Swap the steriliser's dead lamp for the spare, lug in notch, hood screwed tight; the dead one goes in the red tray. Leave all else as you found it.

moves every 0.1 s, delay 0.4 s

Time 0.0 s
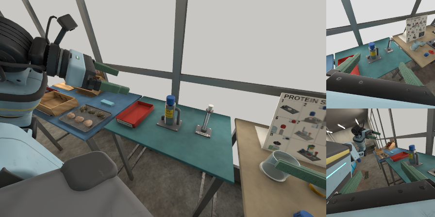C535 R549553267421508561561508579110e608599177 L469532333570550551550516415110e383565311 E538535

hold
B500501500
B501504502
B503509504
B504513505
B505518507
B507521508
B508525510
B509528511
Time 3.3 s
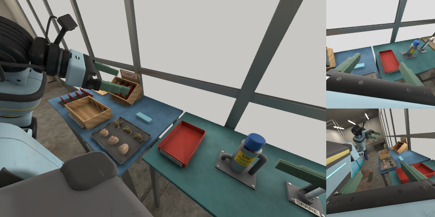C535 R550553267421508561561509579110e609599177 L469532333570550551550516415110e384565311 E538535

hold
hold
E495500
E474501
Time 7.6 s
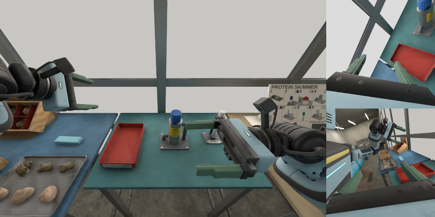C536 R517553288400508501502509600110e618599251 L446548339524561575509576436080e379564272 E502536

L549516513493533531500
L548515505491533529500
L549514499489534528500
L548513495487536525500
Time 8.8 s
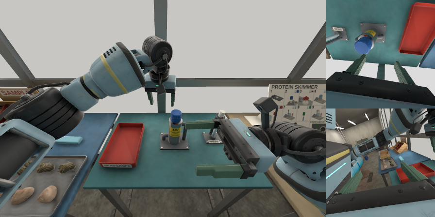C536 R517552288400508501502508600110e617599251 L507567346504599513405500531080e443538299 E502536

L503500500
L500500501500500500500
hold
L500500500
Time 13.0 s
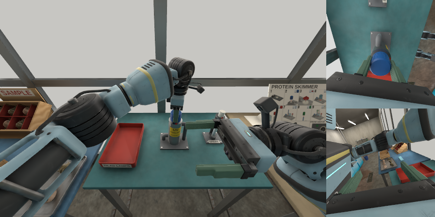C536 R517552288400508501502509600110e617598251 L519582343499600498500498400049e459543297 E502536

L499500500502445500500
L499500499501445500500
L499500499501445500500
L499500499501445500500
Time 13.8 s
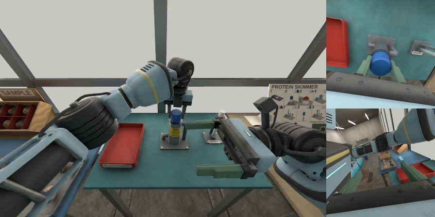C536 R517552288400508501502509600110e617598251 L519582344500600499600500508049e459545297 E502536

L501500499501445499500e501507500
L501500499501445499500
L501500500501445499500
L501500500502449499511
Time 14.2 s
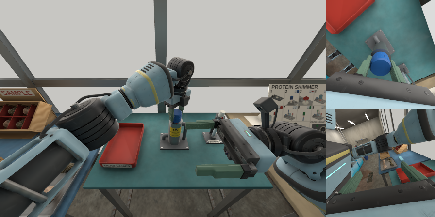C536 R517552288400508501502509600110e617598251 L518582344500600499561501579049e460545297 E502536

L501500500502468499500
L501500500501489499500
hold
hold
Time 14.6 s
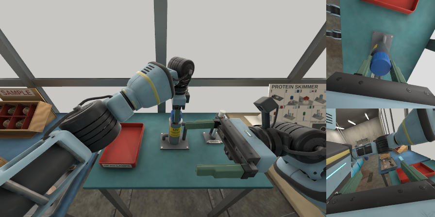C536 R517552288400508501502509600110e618598251 L518581344499600499484501599049e461547297 E502536

hold
L500500500501523501500
L500500500500546501500
L500500500500554501500e496491501
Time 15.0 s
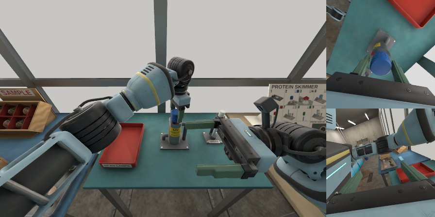C536 R517552288400508501502508600110e618598251 L519581344500600499465501594060e460548297 E502536

L500500500500554500500
L499499501500554500500
L500499500500554501500
L500500500500554501500
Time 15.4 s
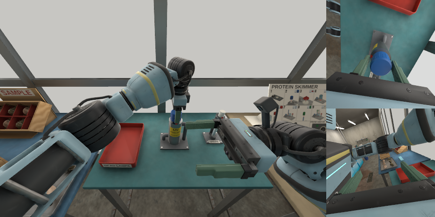C536 R517552288400508501502509600110e618598251 L519582343500600500529500596060e459546297 E502536

L500500500500555501500
L500500500500555501500
L500500500500555501500
L500500500500554501500
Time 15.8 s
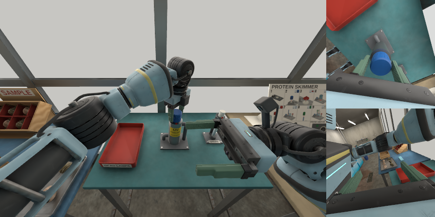C536 R517552288400508501502509600110e618598251 L519581343500600500584500554060e458544297 E502536

L500500500500554501500
L500500500500555501500
L500500500500555500500
L500500500500554500500
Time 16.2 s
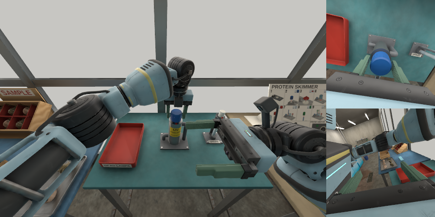C536 R517552288400508501502509600110e618598251 L518581344500600500597500474060e458543298 E502536

L500500501500554501500
L500500501500554501500
L500500500500554501500
L500500500500555501500
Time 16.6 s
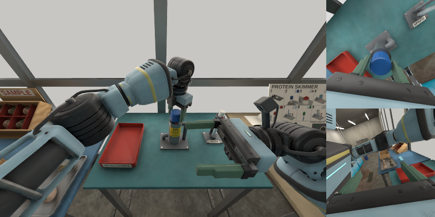C536 R517552288400508501502509600110e618598251 L519581343500600500537500407060e457542298 E502536

L500500500500555501500
L500500500500554501500
L500499500500551501500
L500499500500532501500
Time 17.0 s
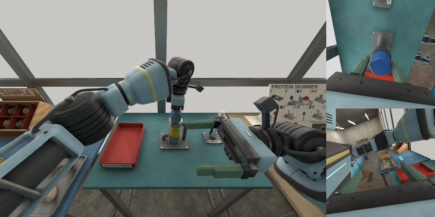C536 R517552288400508501502509600110e618598251 L519582344500600500467500406060e457541298 E502536

L500500500500511500500
hold
L500500500500499500460
L500500500500499500460
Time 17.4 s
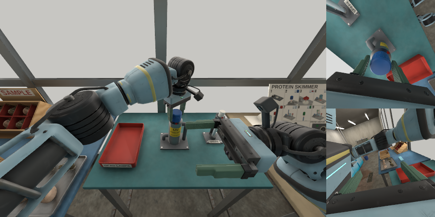C536 R517552288400508501502509600110e618598251 L519581344500600500415500448060e458540297 E502536

L500500500500500500460
L500500500500500500490
L500500500500496500490
L500500500500477500490
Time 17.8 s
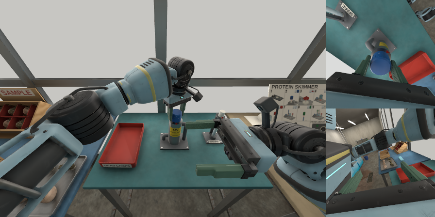C536 R517552288400508501502509600110e618598251 L519581344500600500414500449050e457540298 E502536

L500500500500457499500
L500500500500448499500
L500500500500446499500e499505499
L500500500500445498500
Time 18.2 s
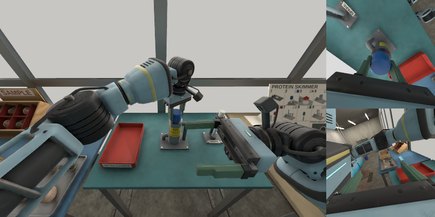C536 R517552288400508501502509600110e618598251 L519581344500600500423500437050e458540297 E502536

L500500500501446498500
L500500500501445498500
L500500500501445499500
L500500500501446499500
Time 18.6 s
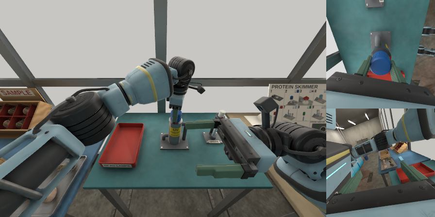C536 R517552288400508501502508600110e617598251 L518581343499600499492499400050e458541297 E502536

L500500500501446499500
L500500501501445499500
L500500501501445499500
L500500501501445499500
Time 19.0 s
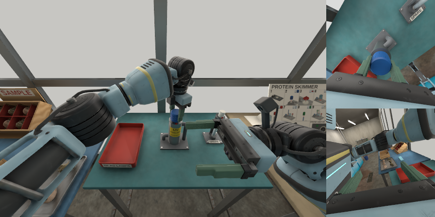C536 R517552288400508501502509600110e618598251 L518581343499600499567500426050e458542297 E502536

L500500501501445499500
L500500501501446499500
L500500501501445499500
L500500501502446499500e498507500
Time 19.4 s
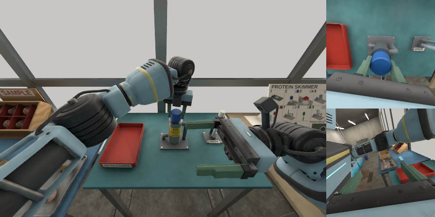C536 R517552288400508501502509600110e618598251 L519581343499600499600501500050e459542297 E502536

L500500501502445499500
L500500500502445498500
L500500500502446498500
L500500500502446499500
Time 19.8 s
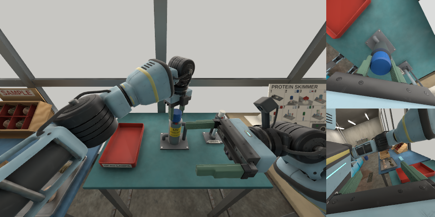C536 R517552288400508501502508600110e617598251 L519581343499600499569502573050e460544297 E502536

L500500500502449499511
L500500500502468499500
L500500500502489499500
hold
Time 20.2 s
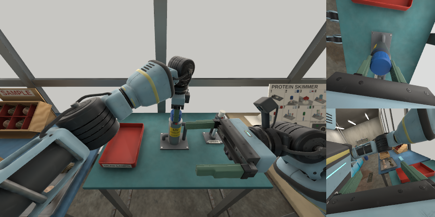C536 R517552288400508501502509600110e617598251 L519581343499600499484501599050e460545297 E502536

hold
hold
L500500500500523501500
L500500500500546501500
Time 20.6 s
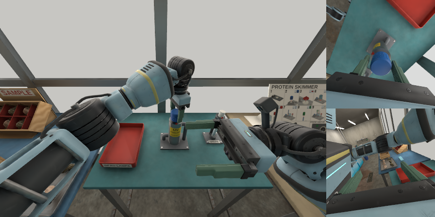C536 R517552288400508501502509600110e618598251 L519581344500600500465500594061e459546297 E502536

L500500500500554501500
L500500500500555501500
L500500500500556501500
L500500500500556501500
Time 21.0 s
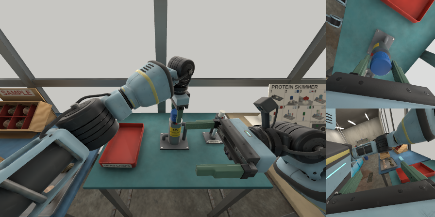C536 R517552288400508501502509600110e618598251 L519581344500600500499500600061e459545297 E502536

L500500500500555501500
L500500500499555501500
L500500500499555501500
L500499500500555500500
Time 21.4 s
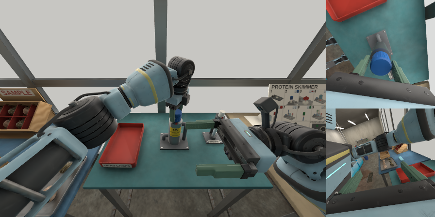C536 R517552288400508501502509600110e618598251 L519581344500600500573500568061e458544297 E502536

L500499500500555500500
L500500500500556501500
L500500500500555501500
L500500500500555501500
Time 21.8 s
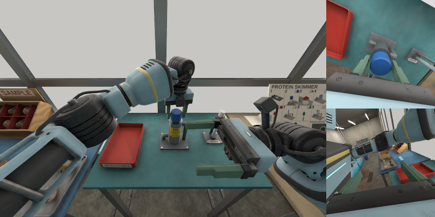C536 R517552288400508501502509600110e617598251 L519581344500600500600500492061e458542298 E502536

L500500501500555501500
L500500500500555500500
L500500500500555500500
L500500500500555501500
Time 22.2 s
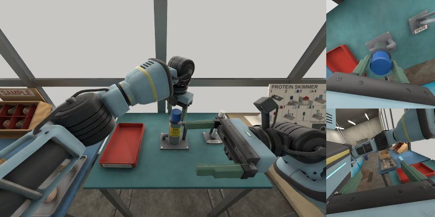C536 R517552288400508501502509600110e618598251 L518581344500600500561500421061e458541297 E502536

L500500500500555501500
L500500500500555501500
L500500500500556501500
L500500500500551501500
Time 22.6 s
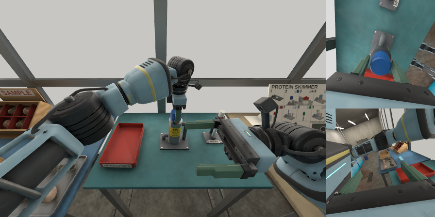C536 R517552288400508501502509600110e618598251 L519581344500600500482500402061e458541298 E502536

L500500500500532500500
L500500500500512500500
hold
L500500500500500500460
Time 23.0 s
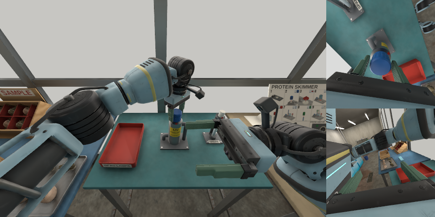C536 R517552288400508501502509600110e618598251 L519581344500600500413500450061e457540298 E502536

L500500500500499500460
L500500500500499500460
L500500500500500500490
L500500500500496500490
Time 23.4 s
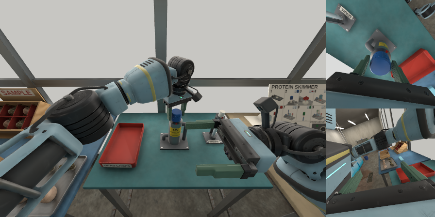C536 R517552288400508501502509600110e618598251 L519581344500600500411500454058e457540298 E502536

L500500500500477500490
L500500500500456499500e502504501
L500500500500447499500
L500500500500445499500
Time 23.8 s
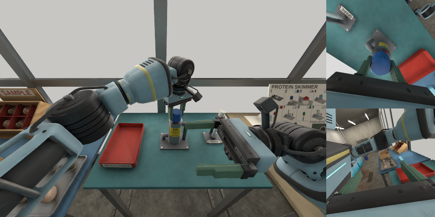C536 R517552288400508501502509600110e618598251 L519581344500600500412500452049e457540298 E502536

L500500500500445498500
L500500500500445498500
L500500500501445498500
L500500500501444498500
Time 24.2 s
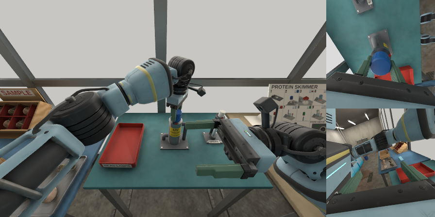C536 R517552288400508501502508600110e617598251 L519581344499600500467500406049e458541297 E502536

L500500500501445498500
L500500500501445499500
L500500500501445499500
L500500500501444499500
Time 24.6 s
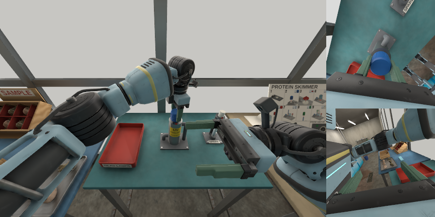C536 R517552288400508501502509600110e617598251 L519581343499600499548500412049e459541297 E502536

L500500500501445499500
L500500500501445499500
L500500500501445499500
L500500500502445499500e499507501
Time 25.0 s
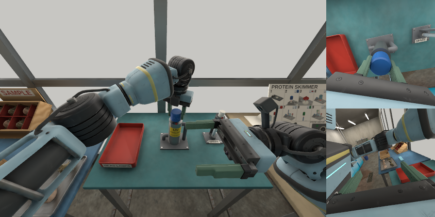C536 R517552288400508501502509600110e617598251 L519581344499600499597500477049e459542297 E502536

L500500500502445499500
L500500500502444499500
L500500500502445498500
L500500500502445498500
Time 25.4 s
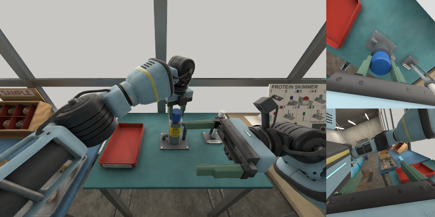C536 R517552288400508501502509600110e617598251 L518581343499600499577502564049e460543297 E502536

L500500500502445499500
L500500500502448499511
L500500500502467499500
hold
